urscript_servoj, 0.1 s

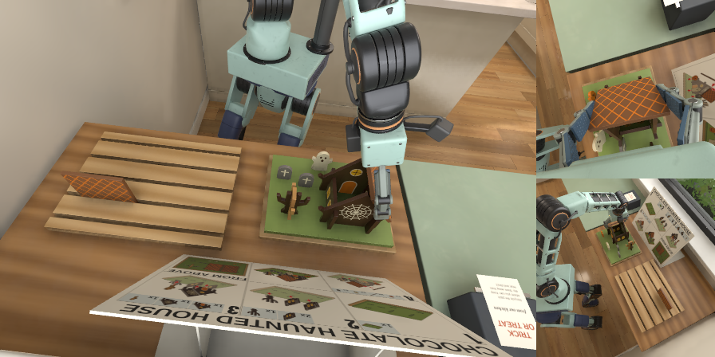R joints -37 29 6 94 20 52 99, 387 426 105, -12 32 -94, 94 35 -1, 121. Torso joints 328. Camera 772 340 545, -54 -21 -81, -45 89 7
servoj([-0.6376, 0.5131, 0.0977, 1.6392, 0.3577, 0.9026, 1.7211])
rq_move(31)
set_torso([0.328])

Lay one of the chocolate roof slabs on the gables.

servoj([-0.6361, 0.5195, 0.0992, 1.6485, 0.3605, 0.8886, 1.7144])
rq_move(47)
